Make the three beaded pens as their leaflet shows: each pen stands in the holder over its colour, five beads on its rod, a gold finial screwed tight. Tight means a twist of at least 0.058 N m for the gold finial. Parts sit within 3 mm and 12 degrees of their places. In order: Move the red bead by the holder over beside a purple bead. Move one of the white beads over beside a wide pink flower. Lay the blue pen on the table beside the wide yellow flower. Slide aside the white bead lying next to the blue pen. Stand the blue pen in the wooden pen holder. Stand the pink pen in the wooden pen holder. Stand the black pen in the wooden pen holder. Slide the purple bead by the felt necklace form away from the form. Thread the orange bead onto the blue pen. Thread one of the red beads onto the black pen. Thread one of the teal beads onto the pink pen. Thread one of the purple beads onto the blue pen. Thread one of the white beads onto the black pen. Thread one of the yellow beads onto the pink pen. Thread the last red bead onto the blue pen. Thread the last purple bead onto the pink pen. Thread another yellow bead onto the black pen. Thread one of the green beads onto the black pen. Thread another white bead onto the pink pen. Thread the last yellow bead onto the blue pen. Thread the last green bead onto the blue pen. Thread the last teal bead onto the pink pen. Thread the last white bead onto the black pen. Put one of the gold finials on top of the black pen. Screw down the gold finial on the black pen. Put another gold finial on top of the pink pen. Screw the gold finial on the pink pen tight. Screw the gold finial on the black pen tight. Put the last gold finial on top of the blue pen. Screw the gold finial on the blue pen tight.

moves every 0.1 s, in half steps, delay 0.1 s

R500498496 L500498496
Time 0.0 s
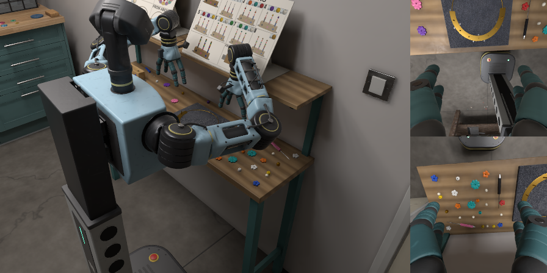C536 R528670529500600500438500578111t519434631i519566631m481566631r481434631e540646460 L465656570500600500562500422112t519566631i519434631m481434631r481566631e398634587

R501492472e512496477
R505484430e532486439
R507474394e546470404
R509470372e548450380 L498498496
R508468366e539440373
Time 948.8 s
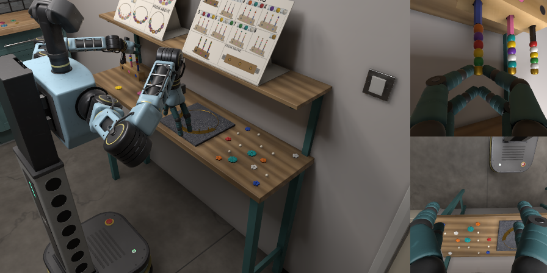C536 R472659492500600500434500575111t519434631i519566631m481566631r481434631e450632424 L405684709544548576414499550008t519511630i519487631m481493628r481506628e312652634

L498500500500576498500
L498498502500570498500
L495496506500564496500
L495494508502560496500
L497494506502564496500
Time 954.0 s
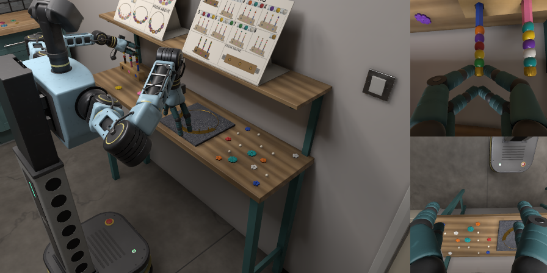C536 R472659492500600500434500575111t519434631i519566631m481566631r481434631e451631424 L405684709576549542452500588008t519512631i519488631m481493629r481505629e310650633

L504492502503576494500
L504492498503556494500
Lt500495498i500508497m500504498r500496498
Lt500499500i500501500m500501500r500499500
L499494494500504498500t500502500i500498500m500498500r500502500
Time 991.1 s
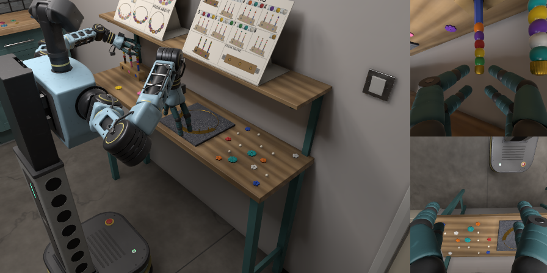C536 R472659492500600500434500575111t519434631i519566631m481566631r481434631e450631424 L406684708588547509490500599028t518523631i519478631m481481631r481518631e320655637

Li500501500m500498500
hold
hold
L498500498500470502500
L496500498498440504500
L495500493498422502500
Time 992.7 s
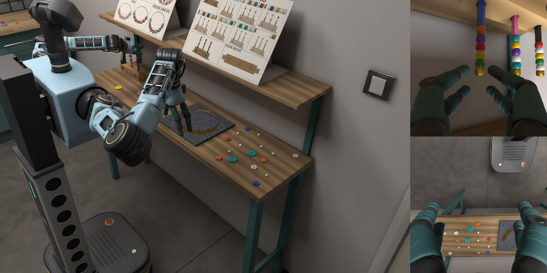C536 R473660492499600500434500575111t519434631i519566631m481566631r481434631e450631424 L406684709534548581408500538026t518521631i519479631m481479631r481521631e317652636

hold
L496500500500498500500
hold
hold
L500500500
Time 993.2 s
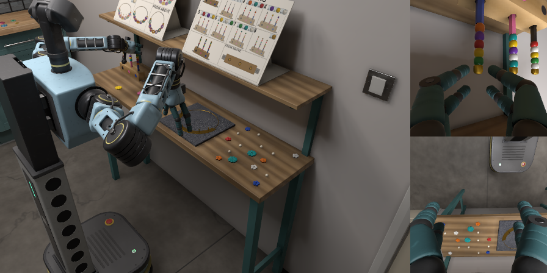C536 R472659492500600500434500575111t519434631i519566631m481566631r481434631e450631424 L406684709532547582407500536026t518521631i519479631m481479631r481521631e317652636

hold
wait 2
Lt500496500i500505500m500504500r500496500
hold
Lt500496500i500505500m500504500r500496500
Lt500496500i500505500m500504500r500496500
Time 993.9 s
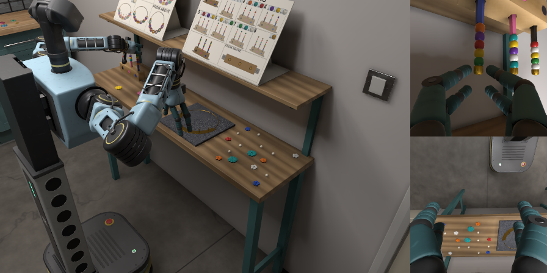C536 R472659492500600500434500575111t519434631i519566631m481566631r481434631e450631424 L406684710532547582407500536019t518518631i519483631m481482631r481518631e318652636

Lt500496500i500505500m500504500r500496500
Lt500496500i500505500m500504500r500496500
Lt500496500i500505500m500504500r500496500
Lt500501500i500500499m500504500r500496500
Li500500499m500504500r500496500
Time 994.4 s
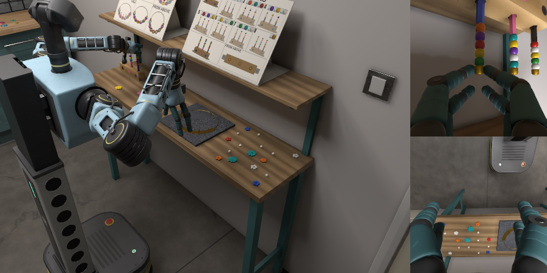C536 R472659492500600500434500575111t519434631i519566631m481566631r481434631e450631424 L406684710532547582407500536010t518514631i519487632m481487631r481512631e318652636

Lm500504500r500496500
Lm500504500r500496500
L498498498500510500500m500504500r500496500
L496498498500522500500m500499500
L494500497500530500500t500491497i500514495m500512494r500488494
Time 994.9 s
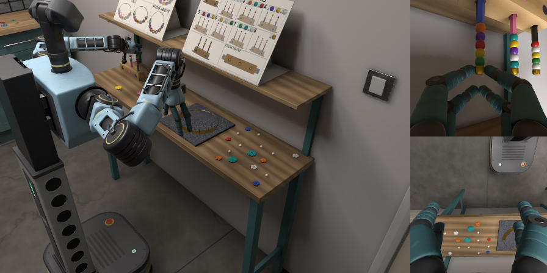C536 R472659492500600500434500575111t519434631i519566631m481566631r481434631e450631424 L406684710534547581408500538013t518515631i519487631m481492631r481507631e317652636

L494498497500534498500t500482492i500526486m500524485r500476485
L494498497500534498500t500477487i500533478m500532477r500469477
L496498498500536500500t500478488i500532479m500531478
L496498498500536500500t500479489m500530479r500471479
L496498500500534500500
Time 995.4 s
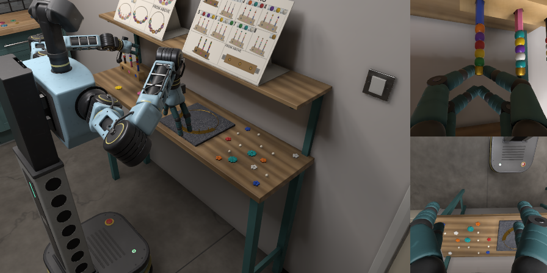C536 R472659492500600500434500575111t519434631i519566631m481566631r481434631e450631424 L406684709552548571419500559007t518512629i519489630m481494629r481504629e311650633

L496498500500534498500
L496498500500534498500
L496498500500534500500
L496498500502534500500
L496498500502536500500
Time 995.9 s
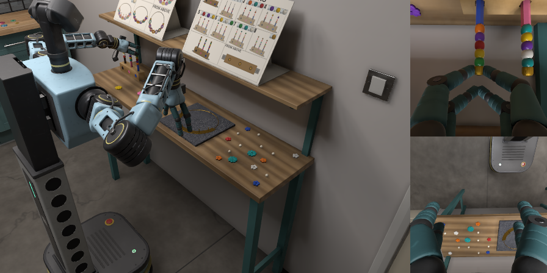C536 R472659492500600500434500575111t519434631i519566631m481566631r481434631e450631424 L406684709569548555438501578007t518512629i519489630m481494629r481504629e308649632

L496498500500536500500
L498498500500536500500
L498498500500536500500
L498498500500536498500t500481491i500534477
L498498500500534498500
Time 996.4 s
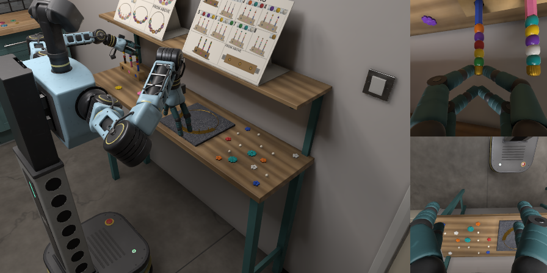C536 R472659492500600500434500575111t519434631i519566631m481566631r481434631e450631424 L406684709579548538456500590007t518511629i519489631m481494629r481504629e309650632

L498498498500524498500
L498498498
L498498498500506500500
hold
hold
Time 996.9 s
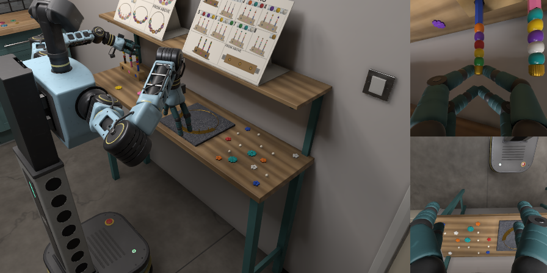C536 R472659492500600500434500575111t519434631i519566631m481566631r481434631e450631424 L406684709584547528468501595007t519511629i519489631m481494629r481504629e312651634

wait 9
Lt500482491i500535476
hold
Lt500489496i500523488m500519489r500481489
Lt500498499i500504498m500503498r500497498
Lt500502500i500498500m500498500r500502500
Lt500504500i500496500m500496500r500504500
Lt500508500i500493499m500490500r500511500
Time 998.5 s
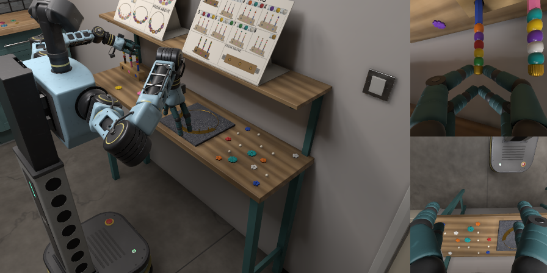C536 R472659492500600500434500575111t519434631i519566631m481566631r481434631e450631424 L406684709584547527469501595011t519513629i519486631m481492630r481506630e312651634

Lt500509501i500493499m500489501r500512501
Lt500505501i500495500r500511501
Lt500501501m500494501
hold
Lr500502500
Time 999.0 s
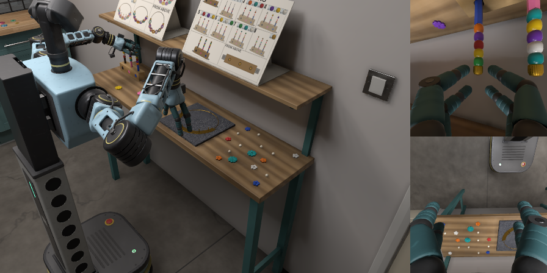C536 R472659492500600500434500575111t519434631i519566631m481566631r481434631e450631424 L406684709584547527469501595026t519521631i519479631m481481631r481519631e312651634

hold
hold
Lm500499500
hold
Lt500501500
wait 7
L498500498502482500500
L496500496502462502500
L495498491502448502500
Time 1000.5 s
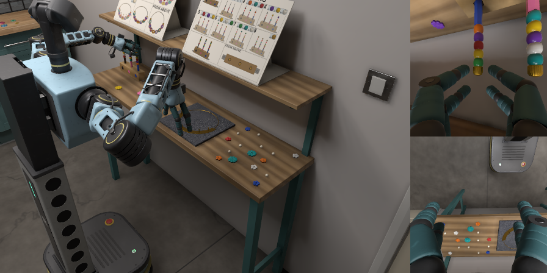C536 R472659492500600500434500575111t519434631i519566631m481566631r481434631e450631424 L406685709581548534461500592026t519521631i519479631m481479631r481521631e310651633

L497494490502444500500
L501494490500444498500
L505494492500444496500
L504494498502440496500
L504492500504428498500
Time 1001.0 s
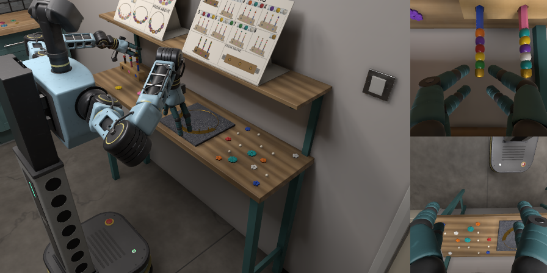C536 R472659492500600500434500575111t519434631i519566631m481566631r481434631e451631424 L405685708564549560432500573026t519521631i519479631m481479631r481521631e308649631

L504492504504416498500e559514528
L502490504504430496500e558510526
L502490502504456496500
L498494500
hold
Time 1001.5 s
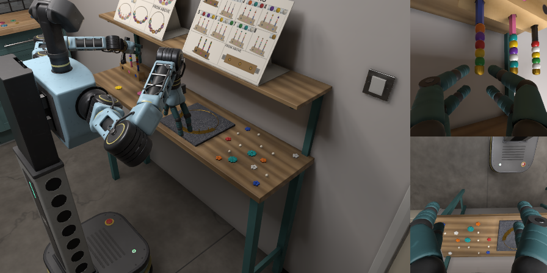C536 R472660492500600500434500575111t519434631i519566631m481566631r481434631e451631424 L405684709533547582407500538026t519521631i519479631m481479631r481521631e316651635

hold
hold
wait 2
L500500500
L500498500498500500500
Lt500496500i500505500m500505500r500496500
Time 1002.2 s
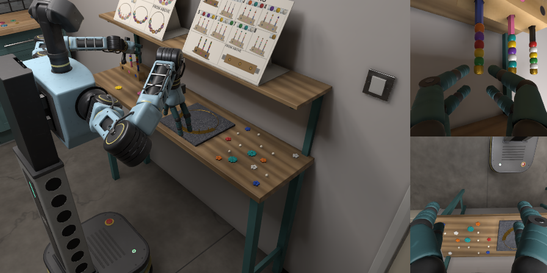C536 R472659492500600500434500575111t519434631i519566631m481566631r481434631e450631424 L405684709532547582407500536026t519521631i519479631m481479631r481521631e317651636

hold
Lt500496500i500505500r500496500
Lt500496500i500505500m500505500r500496500
Lt500496500i500505500m500505500r500496500
Lt500496500i500505500r500496500
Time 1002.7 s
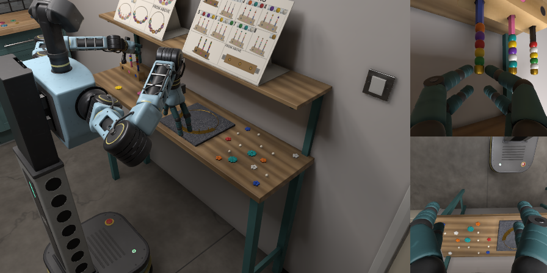C536 R472659492500600500434500575111t519434631i519566631m481566631r481434631e450631424 L405684709532547582407500536015t519516631i519485631m481485631r481516631e317651636

Lt500496500i500505500m500505500r500496500
Lt500501500i500501500m500505500r500496500
Li500500499r500496500
Li500500499m500505500r500496500
Lm500505500r500496500
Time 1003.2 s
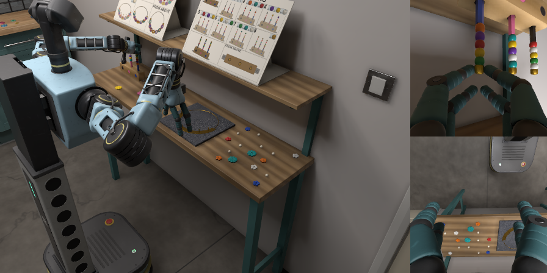C536 R472659492500600500434500575111t519434631i519566631m481566631r481434631e450631424 L405684709532547582407500536012t519515631i519487631m481491631r481510631e317651636

L498500498500510500500r500496500
L498500498500522500500r500496500
L496500500500530500500t500491497i500513495m500513494r500488494
L496498500500534500500t500483492i500526486m500525484r500476485
L498498500500534500500t500477488i500534478m500533475r500468476
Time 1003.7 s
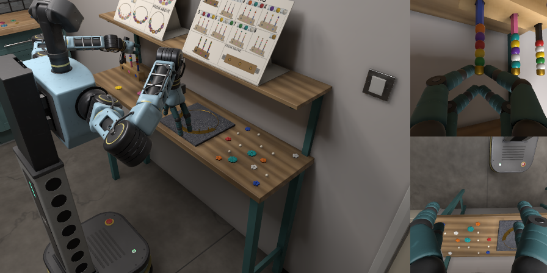C536 R472659492500600500434500575111t519434631i519566631m481566631r481434631e450631424 L406684709543548577413500549008t519513630i519489631m481495631r481506630e313650634

L498498500500534500500t500479489r500469477
L498498498500536500500
L496498498500536500500t500482491i500530480
L493496493500536500500r500469478
L489496491500534500500
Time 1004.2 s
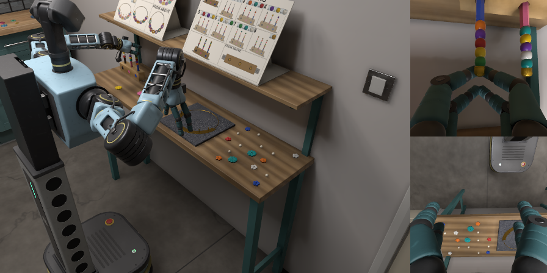C536 R473660492499600500434500575111t519434631i519566631m481566631r481434631e450631424 L407685710559548565426500567000t518507628i519496628m481496630r481505630e310649633

L487496491500534500500
L487496493500534500500
L487496493500534500500
L485496492500534502500t500485492i500525482m500533476r500468477
L484496494500534502500
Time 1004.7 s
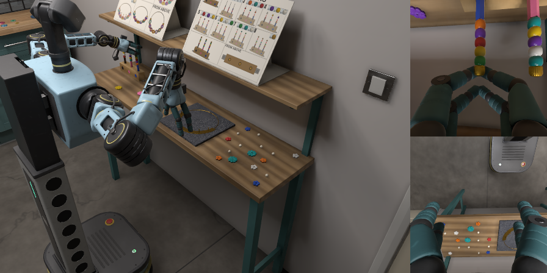C536 R473660492499600500434500575111t519434631i519566631m481566631r481434631e450631423 L408684710573547549444500583000t518506627i519496628m481496630r481505630e309649632

L484496494500536502500
L484496496500536500500
L484496496500534500500
L482496496500526500500
L482496496
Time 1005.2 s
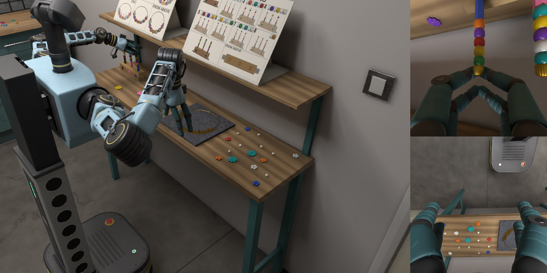C536 R473660492499600500434499575111t519434631i519566631m481566631r481434631e450631423 L408684709583547531465500594000t518504627i519496628m481496631r481505630e312650634

hold
hold
hold
hold
L494500499500500500500
hold
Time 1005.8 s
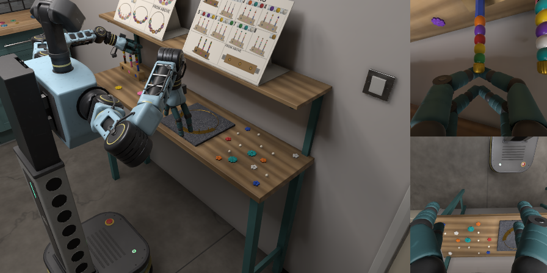C536 R473660492499600500434499575111t519434631i519566631m481566631r481434631e450631423 L408684709584546527469500595000t518504627i519499628m481496631r481505630e313651634

L492500499
Lt501486492i500526481m500534475r500467477
hold
hold
hold
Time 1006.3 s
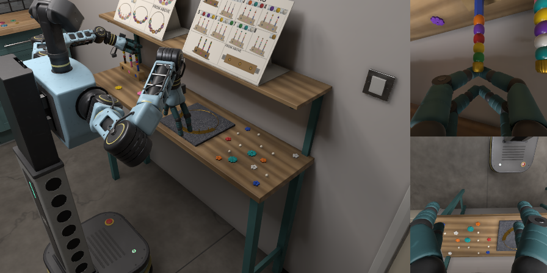C536 R472660492499600500434500575111t519434631i519566631m481566631r481434631e450631424 L408683709585546528469500595000t518504627i519497629m481496631r481506630e313651634

L496500500500500500500
hold
hold
L498500498
hold
L498498498500500500500
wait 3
Lt500493497i500516490m500517488r500481488
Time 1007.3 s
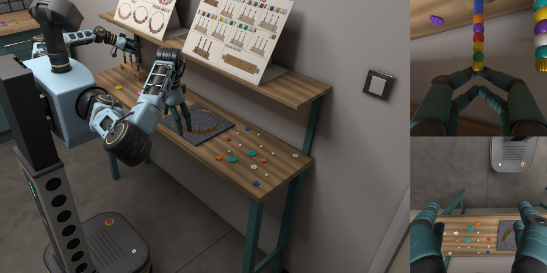C536 R472659492500600500434500575111t519434631i519566631m481566631r481434631e450631424 L408683709585545528469500595000t519505628i519495629m481496631r481506630e314651634

Lt500503502i500499500m500499499r500499499
Lt500515503i500487501m500485500r500513500
L498500500i500484502m500485501r500515501
Lt500512502i500483502
Li500492501
Lm500497500
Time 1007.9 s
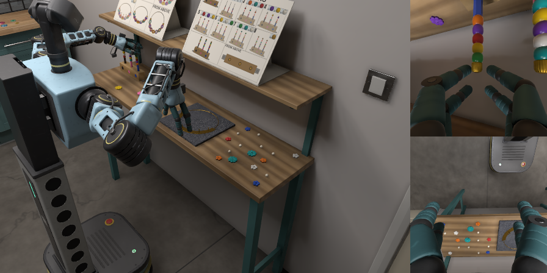C536 R472659492500600500434500575111t519434631i519566631m481566631r481434631e450631424 L408683709585545528469500595025t519520631i519479631m481481631r481520631e314651634

hold
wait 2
L485502492498500504500
L473506487497502508500
L467506485
L471504485498502504500
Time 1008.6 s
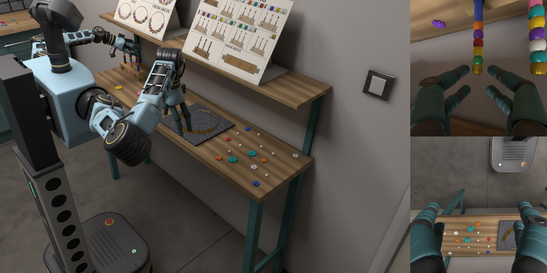C536 R472659492500600500434500575111t519434631i519566631m481566631r481434631e450631424 L406684708584548527469500595026t519521631i519479631m481479631r481521631e313651634

hold
hold
hold
hold
L502498498500480500500
L504498498502462498500
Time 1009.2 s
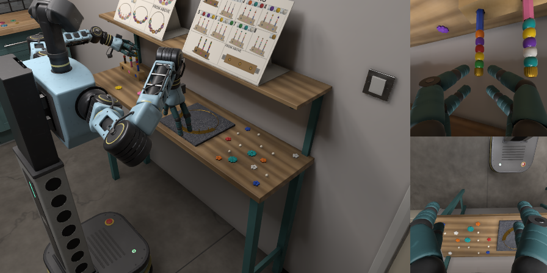C536 R472659492500600500434500575111t519434631i519566631m481566631r481434631e451631424 L403685707583549526470501595026t519521631i519479631m481479631r481521631e310650633

L508496499502448498500
L508494497502444496500
L509492495502444496500
L507492495502444496500
L506494497502442496500
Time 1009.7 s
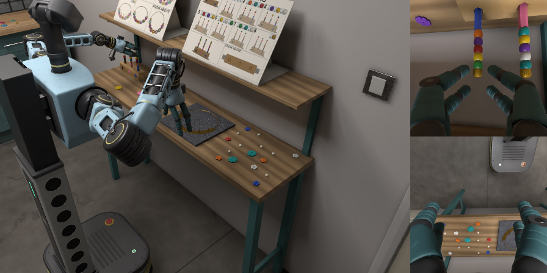C536 R472659492500600500434500575111t519434631i519566631m481566631r481434631e451631424 L404685708568549554438500578026t519521631i519479631m481479631r481521631e307649631

L506494501502428498500
L504494502504416498500
L504490502504428496500
L500490502504454496500
L498494500502478498500
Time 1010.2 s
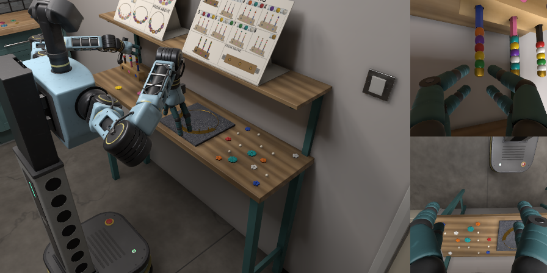C536 R472659492500600500434500575111t519434631i519566631m481566631r481434631e451631424 L405684708537548580409500542026t519521631i519479631m481479631r481521631e315651635

hold
hold
hold
hold
L498500500
L498500500500500502500
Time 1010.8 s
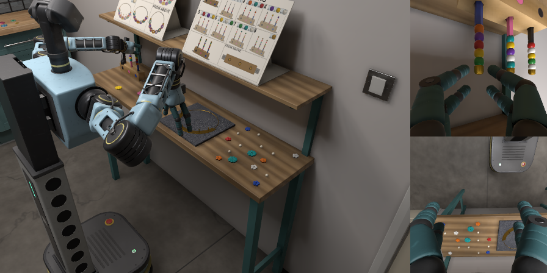C536 R472659492500600500434500575111t519434631i519566631m481566631r481434631e450631424 L405684708532547582407500536026t519521631i519479631m481479631r481521631e316652635

Lt500495500i500505500m500506500r500494500
hold
Lt500495500i500505500m500506500r500494500
Lt500495500i500505500m500506500r500494500
Lt500495500i500505500m500506500r500494500
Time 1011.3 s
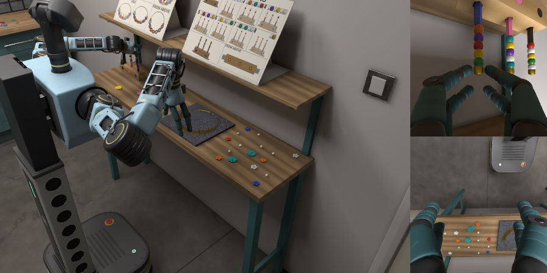C536 R472659492500600500434500575111t519434631i519566631m481566631r481434631e450631424 L404684709532547582407500536016t519516631i519484631m481485631r481515631e316652635

Lt500495500i500505500m500506500r500494500
Lt500499500i500501500m500506500r500494500
Lm500506500r500494500
Lt500495498i500508497m500506497r500494497
Lt500485494i500522490m500518490r500482490
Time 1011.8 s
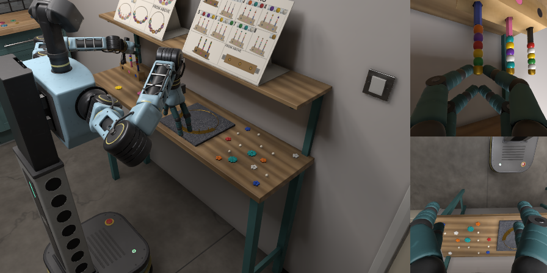C536 R472659492500600500434500575111t519434631i519566631m481566631r481434631e450631424 L404684709532547582407500536011t519513632i519486632m481493632r481507632e316652635

Lt500478488i500533481m500528480r500472480
L498498500500510500500t500476486i500535477m500531477r500469477
L500498500500520500500i500536477m500530478r500470478
L500498502500530500500t500478488
L500498502500534500500
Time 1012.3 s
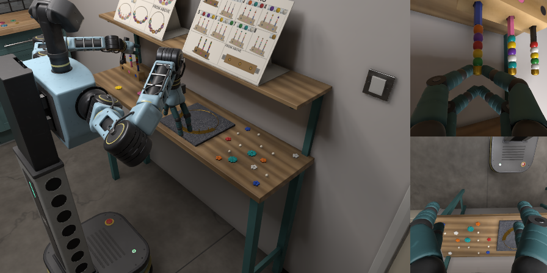C536 R472659492500600500434500575111t519434631i519566631m481566631r481434631e450631424 L405684709538548579410500544006t519509630i519487631m481495630r481505630e314651634

L500498502500536500500
L500498502500536498500
L498498502500534498500
L498498500500534498500
L498498500500534500500
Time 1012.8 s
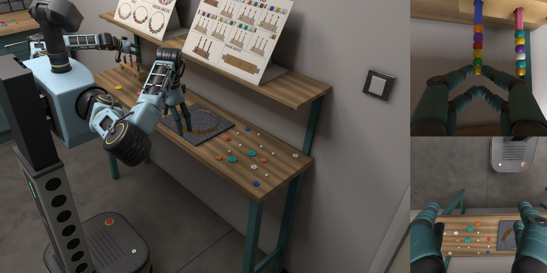C536 R472659492500600500434500575111t519434631i519566631m481566631r481434631e450631424 L405684709555548569422500563007t519509630i519487632m481495630r481505630e310650633

L498498498500536500500
L498498500500536500500
L498498500500536500500
L498498500502534500500
L498498498502534500500
